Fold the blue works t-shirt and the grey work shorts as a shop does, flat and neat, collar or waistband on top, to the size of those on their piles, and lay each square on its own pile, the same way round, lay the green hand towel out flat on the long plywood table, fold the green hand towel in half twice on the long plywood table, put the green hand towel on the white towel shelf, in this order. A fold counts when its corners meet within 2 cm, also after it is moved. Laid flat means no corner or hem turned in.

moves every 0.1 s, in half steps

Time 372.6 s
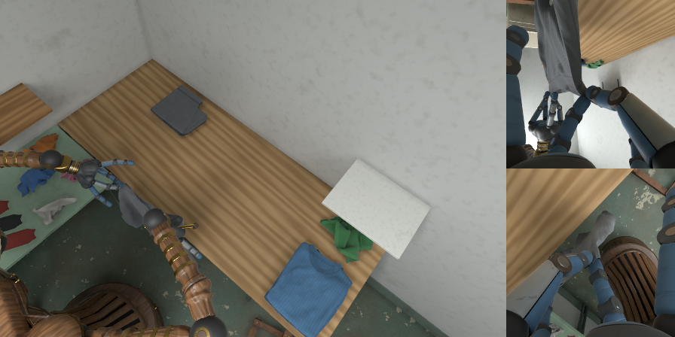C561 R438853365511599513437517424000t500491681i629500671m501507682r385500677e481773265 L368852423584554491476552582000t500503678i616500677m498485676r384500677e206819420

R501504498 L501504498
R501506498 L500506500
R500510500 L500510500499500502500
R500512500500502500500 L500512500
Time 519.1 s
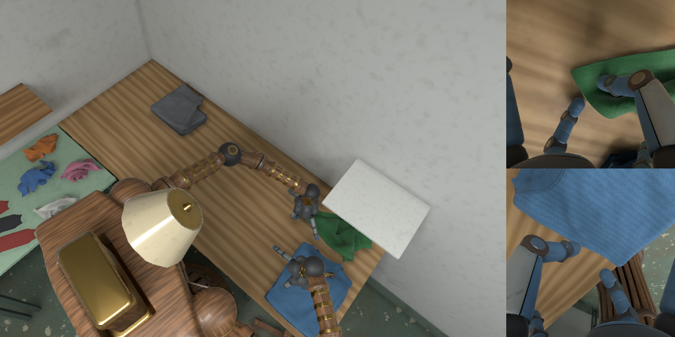C561 R565881332495599511423503437048t500466679i646500657m500534679r354500657e574806220 L587927421504600501591496542033t500526679i644500660m500474679r354500658e488825449

Lt500496500
Lt500496500m500505500
Lt500496500m500504500
Lt500496500m500504500
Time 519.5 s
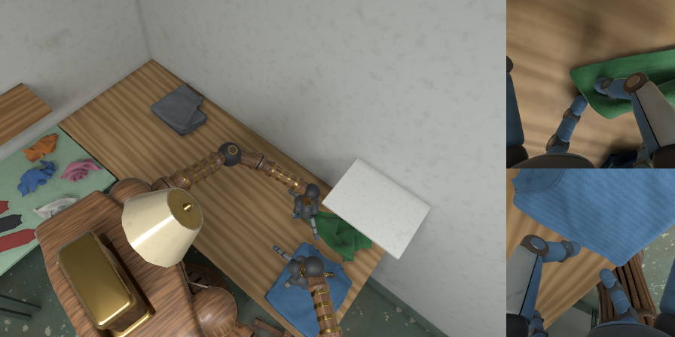C561 R565881332495599511423503437048t500466679i646500657m500534679r354500657e575806220 L587927421504600501591496542021t500521679i643500660m500480679r354500658e488824449

Lt500496500m500505500
Lt500496500m500505500
Lt500496500m500505500
Lt500496500m500505500
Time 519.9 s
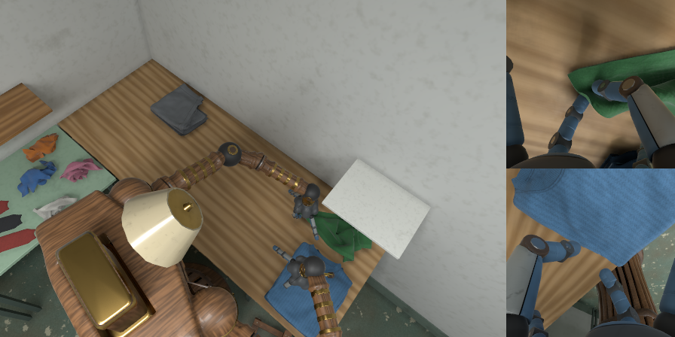C561 R565881332495599511423503437048t500466679i646500657m500534679r354500657e574806220 L587927421504600501591496542011t500516679i643500660m500485679r354500658e488824449

Lt500496500m500505500
Lt500495500m500506500
Lt500495500m500506499
Lt500495500m500507501
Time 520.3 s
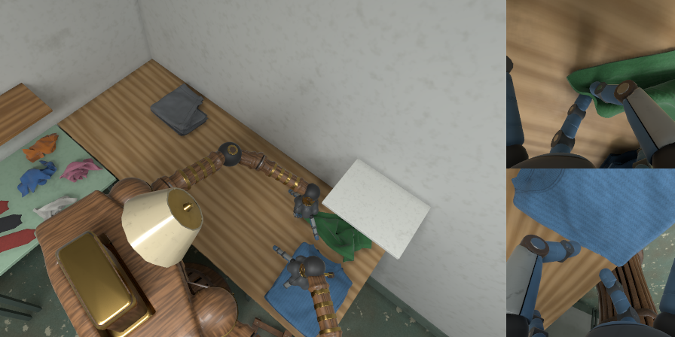C561 R565881332495599511423503437048t500466679i646500657m500534679r354500657e574806220 L587926421504600501591496542003t500512680i643500660m501490680r354500658e488824449

Lt500499500m499508501
Lt500498499m499509499
Lt500485491i501500499m499521487r501500501
Lt500473482i497500502m499536472r505500504
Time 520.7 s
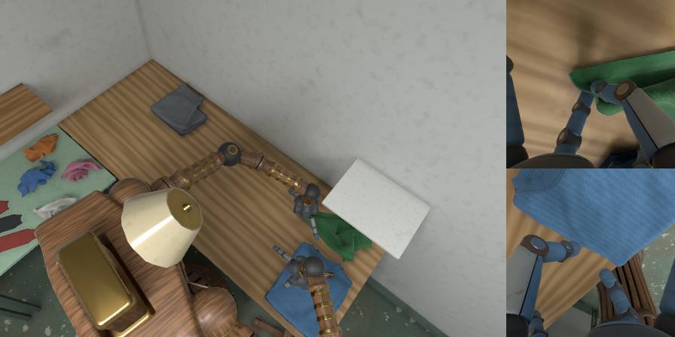C561 R565881332495599511423503437048t500466679i646500657m500534679r354500657e575806221 L587926421504600501591496542000t500513680i642500661m501494682r355500659e488824449

Lt500465475i494500505m499546459r509500507
Li493500506r508500506
Li495500504r508500506
Li495500503r508500506
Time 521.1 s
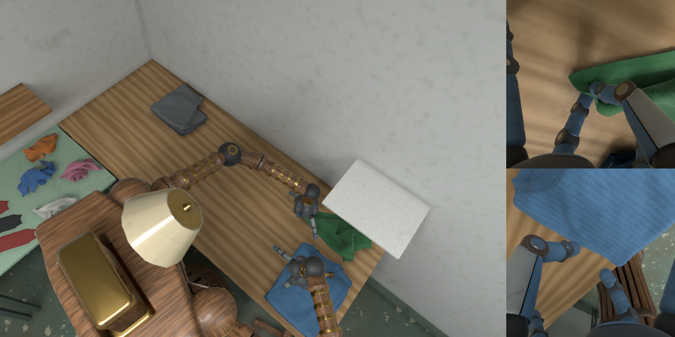C561 R565881332495599511423503437048t500466679i646500657m500534679r354500657e575806221 L587926421504600501591496542000t500511680i634500668m501494681r366500667e488824449

Li496500503r508500505
Lr508500505
Li501500499r508500505
Lr509500505
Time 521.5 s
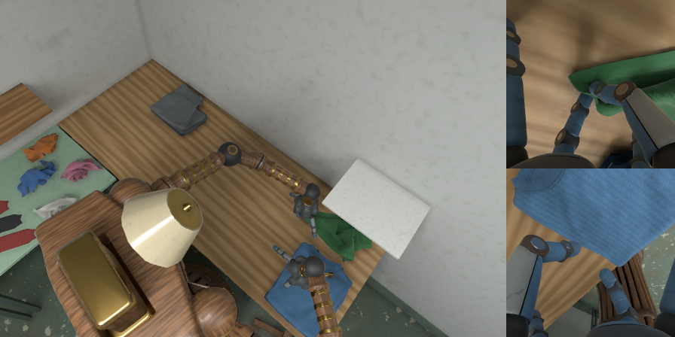C561 R565881332495599511423503437048t500466679i646500657m500534679r354500657e574806220 L587926421503600501591496542000t500511680i628500672m501494681r376500673e488824449

Lr506500503
hold
Lr503500501
Li504500497r503500501
Lr504500501
Lr502500501
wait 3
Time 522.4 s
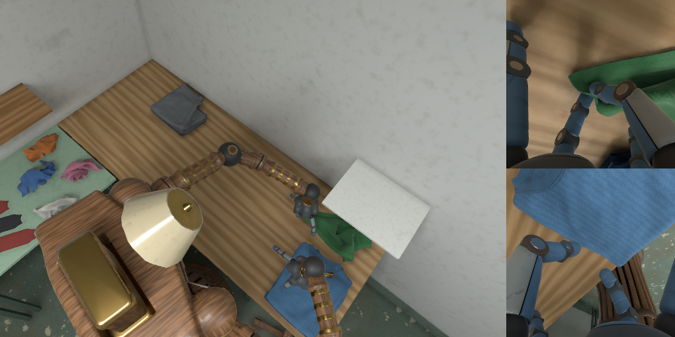C561 R565881332495599511423503437048t500466679i646500657m500534679r354500657e575806221 L587926421503600501591496542000t500511680i623500675m501494681r384500677e488824449

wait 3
L494498504
L491490511
L485476520
L478462530
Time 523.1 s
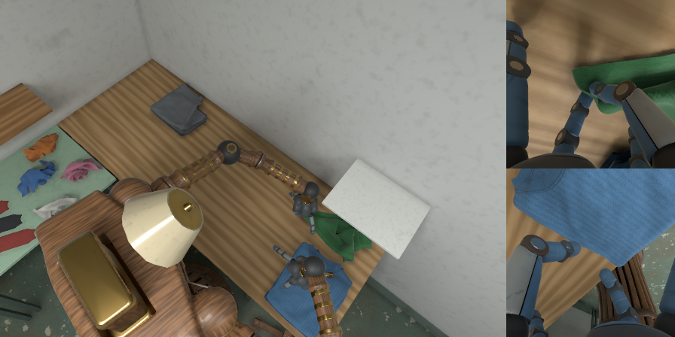C561 R566881332495599511423503437048t500466679i646500657m500534679r354500657e575806220 L585924424503600501591496542000t500511679i623500675m501494681r384500677e486823451

L471450542501498498500
L462442551502496496500
L454442554502494495500
L452446555502494495500
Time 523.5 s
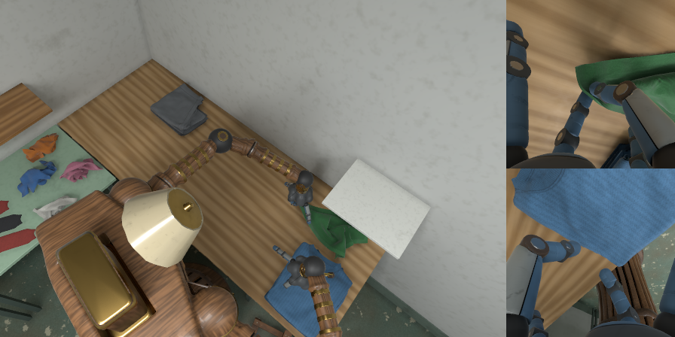C561 R565881332495599511423503437048t500466679i646500657m500534679r354500657e574806220 L577913434507600503589493545000t500511679i623500675m501494681r384500677e476814462

L450446554502494496500
L449446552503494497500
L450444550506494496500
L449440547508494497500
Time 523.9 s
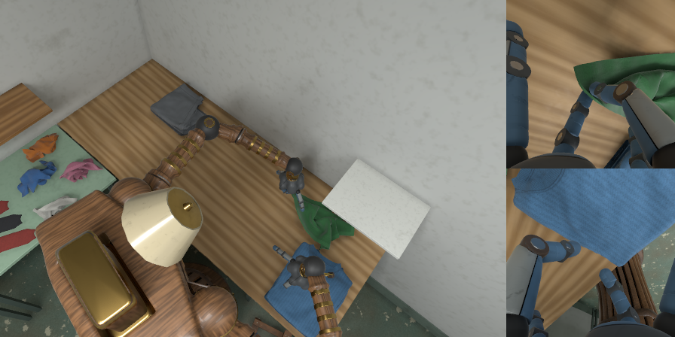C561 R565881332495599511423503437048t500466679i646500657m500534679r354500657e574806220 L567901446511599507587488549000t500511679i623500675m501494681r384500677e462805471

L450438544510494498500e452462525
L451436542510494498500e454458519
L453432538510494498500e456454516
L454428535510494498500e460452511
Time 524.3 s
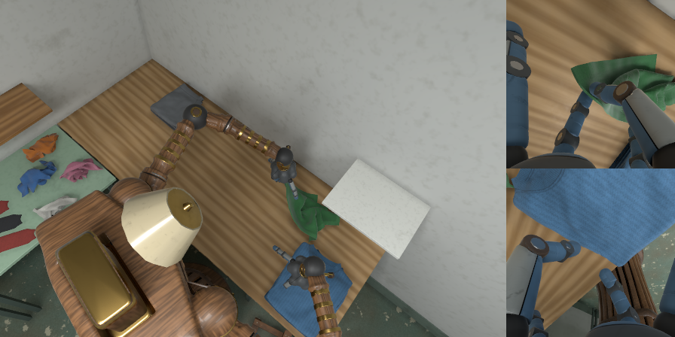C561 R565881332495599511423503437048t500466679i646500657m500534679r354500657e574806220 L556886455513598515584481551000t500511679i623500675m500494681r384500677e450794476

L460426532510494498500
L462424527510494498500
L465422524510494498500
L468418519511496496500
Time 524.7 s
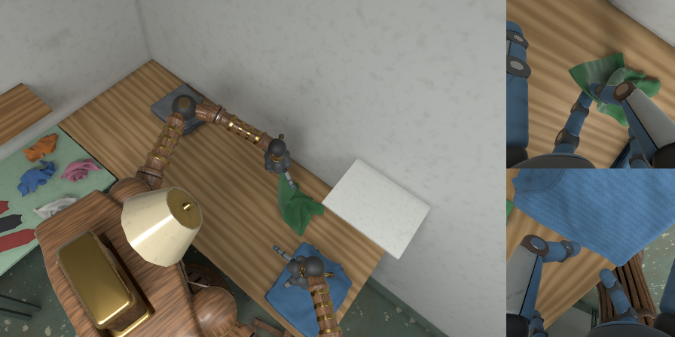C561 R565881332495599511423503437048t500466679i646500657m500534679r354500657e574806220 L548869462514596523581475553000t500511679i623500675m500494681r384500677e440782478

L471418516513498495500
L475416513514498493500e471480502
L478414510514498493500e473496506
L481414509514498493500e480502506
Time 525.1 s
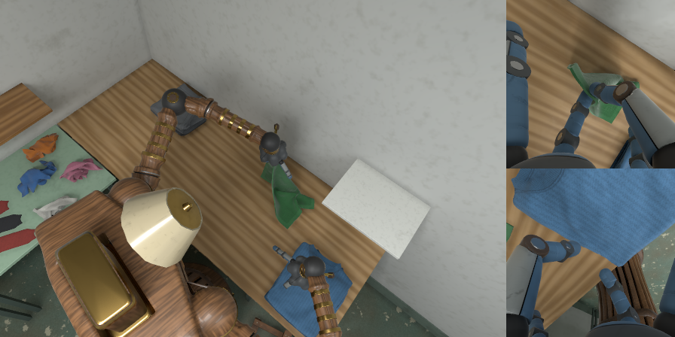C561 R565881332495599511423503437048t500466679i646500657m500534679r354500657e574806220 L543851465519592533578465552000t500511679i623500675m500494681r384500677e432774478

L486412507515498491500e486496503
L488414503514498493500e492502503
L489410500514498493500e496492498
L489410500515498491500
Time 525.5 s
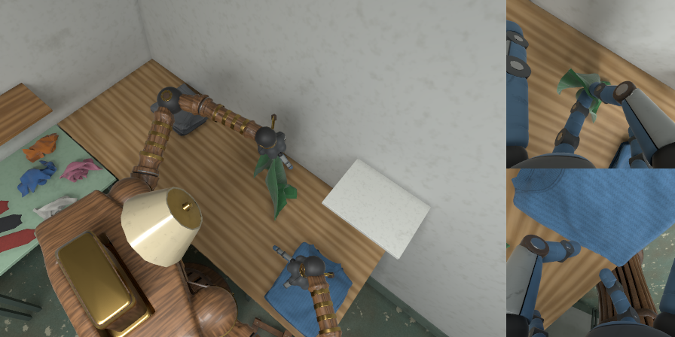C561 R565881332495599511423503437048t500466679i646500657m500534679r354500657e574806220 L541831466524587543575455548000t500511679i623500675m500494681r384500677e428773478

L491410500515498491500e497478492
L492412499515500491500e501496498
L494414499513500490500e499484493
L494412499514502489500e492468488
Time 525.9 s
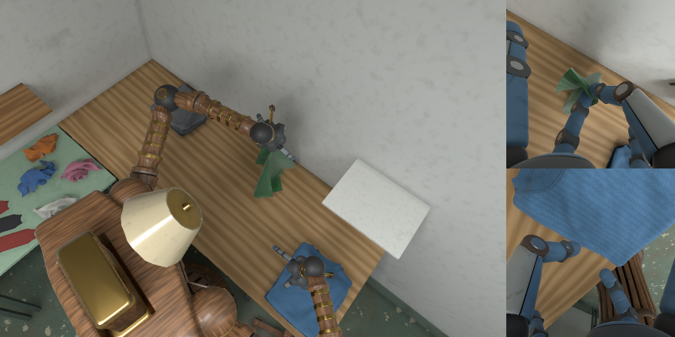C561 R565881332495599511423503437048t500466679i646500657m500534679r354500657e574806220 L540811466530580552571445543000t500511679i623500675m500494681r384500677e426768476

L495410498516502489500e489460484
L495412496516502489500
L495414496516502489500e500482491
L496416498514502489500e509502500
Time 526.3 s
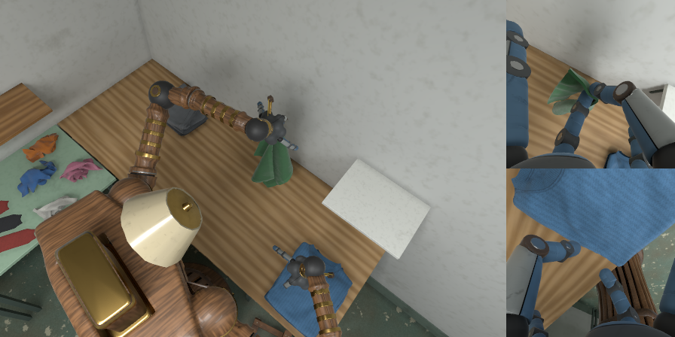C561 R565880332495599511423503437048t500466679i646500657m500534679r354500657e574806220 L540791466537571560567435535000t500511679i623500675m500494681r384500677e424760473

L497430501511502490500e506496496
L496444500510500493500e500484491
L495460498509500495500
L496476498
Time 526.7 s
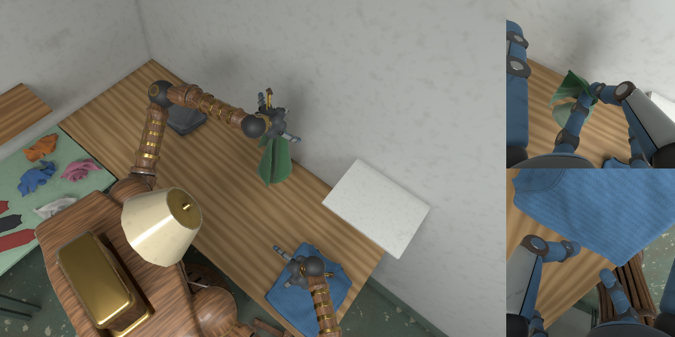C561 R565881332495599511423503437048t500466679i646500657m500534679r354500657e574806220 L540778466541564565564429530000t500511679i623500675m500494681r384500677e424758472

L496488500
L497496501501500498500
hold
hold
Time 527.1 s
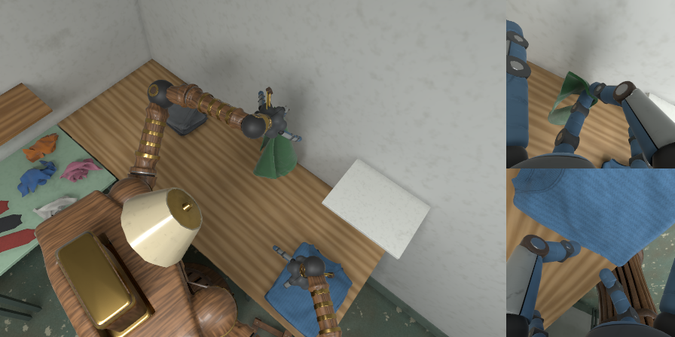C561 R565881332495599511423503437048t500466679i646500657m500534679r354500657e574806220 L540777466542563565563428529000t500511679i623500675m500494681r384500677e424757472

hold
hold
hold
hold
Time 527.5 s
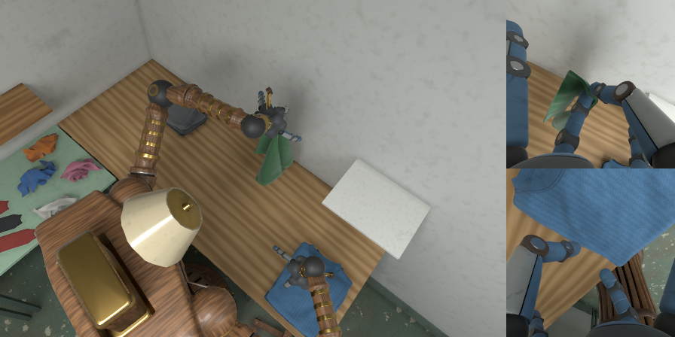C561 R565881332495599511423503437048t500466679i646500657m500534679r354500657e574806220 L540777466542563565563428529000t500511679i623500675m500494681r384500677e424757472

hold
hold
hold
hold
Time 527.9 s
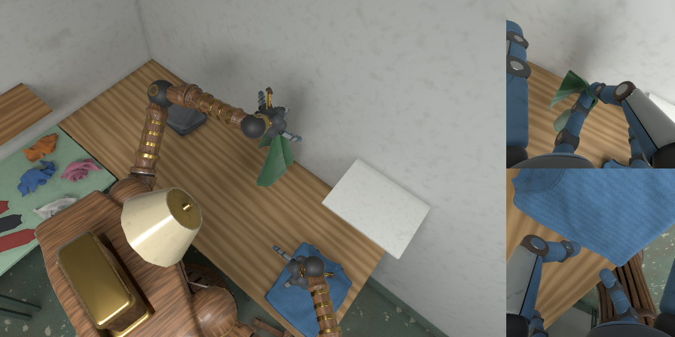C561 R565881332495599511423503437048t500466679i646500657m500534679r354500657e574806220 L540777466542563565563428529000t500511679i623500675m500494681r384500677e424757472

hold
hold
B497501501
B489504503
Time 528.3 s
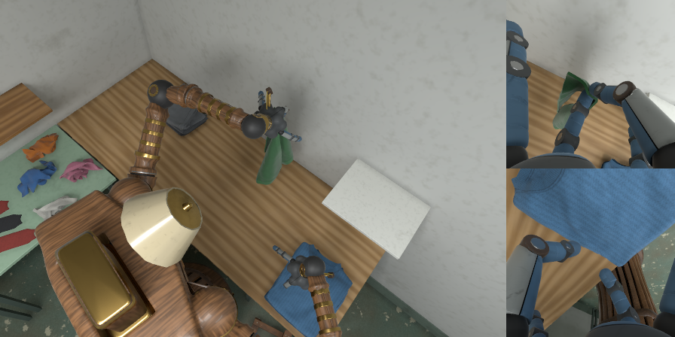C561 R565881332495599511423503437048t500466679i646500657m500534679r354500657e574806220 L540777466542563565563428529000t500511679i623500675m500494681r384500677e423757471

B479507506
L486494498 B469511509
B460514511
B453517513
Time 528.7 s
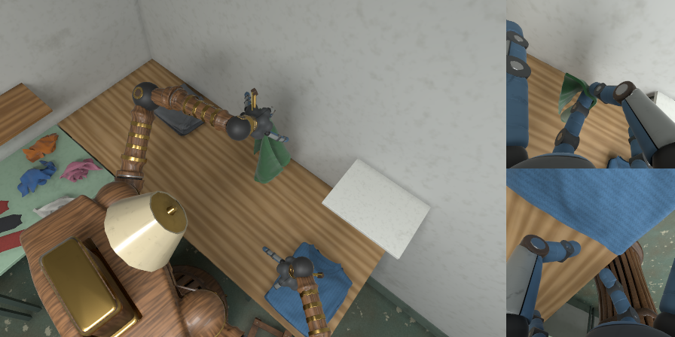C561 R552881331495599511424503435048t500466679i646500657m500534679r354500657e564806219 L523777464540563566563428531000t500511679i623500675m500494681r384500677e406757467

B448519516
B443520517
B440520518
B439521518
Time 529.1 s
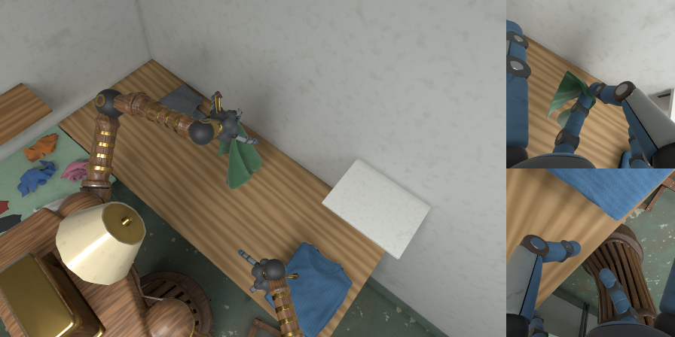C561 R526881328494599510428503431048t500466679i646500657m500534679r354500657e544806217 L490777459536563568561428534000t500511679i623500675m500494681r384500677e374757456

B439521518
B440521517
B443520517
B448518516
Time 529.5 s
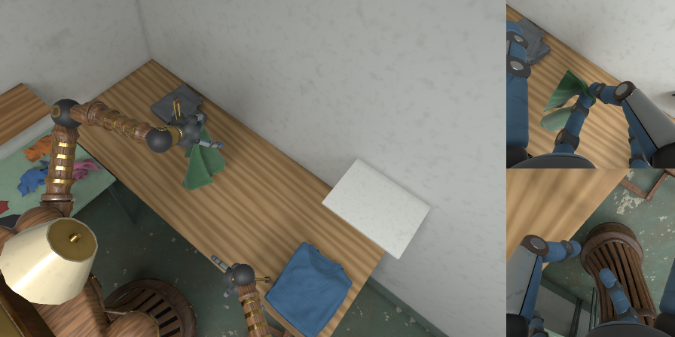C561 R499880323494599510432503427048t500466679i646500657m500534679r354500657e523806213 L456776452533563570559428537000t500510679i623500675m500494681r384500677e340757442

B454516514
B462514511
B471511508
B480507506
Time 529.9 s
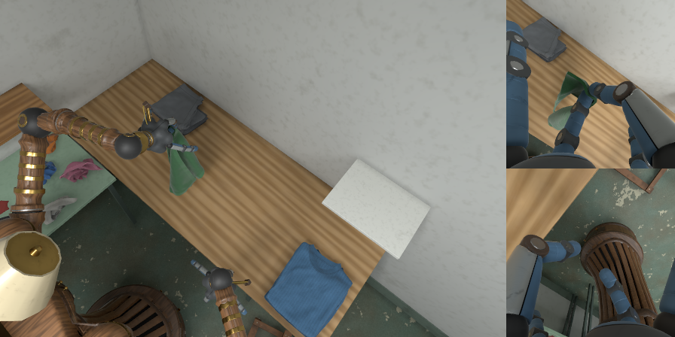C561 R481880319494599510434503425048t500466679i646500657m500534679r354500657e509806211 L433776446530563571557428539000t500510679i623500675m500493681r384500677e318757433

B489503504
hold
hold
hold
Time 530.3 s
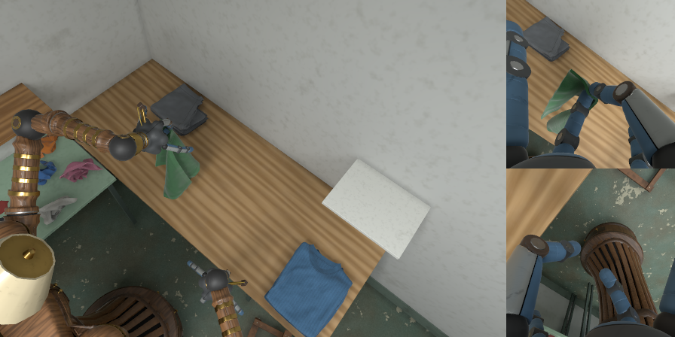C561 R479881318493599510435503424048t500466679i646500657m500534679r354500657e507806210 L431777446530563572557428540000t500510679i623500675m500493681r384500677e315757431

hold
hold
hold
hold
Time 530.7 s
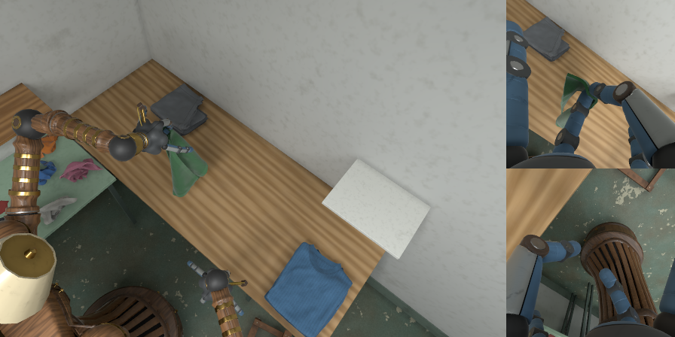C561 R479880318493599510435503424048t500466679i646500657m500534679r354500657e507806210 L430776445530563572557428540000t500510679i623500675m500493681r384500677e315757431

hold
hold
hold
hold
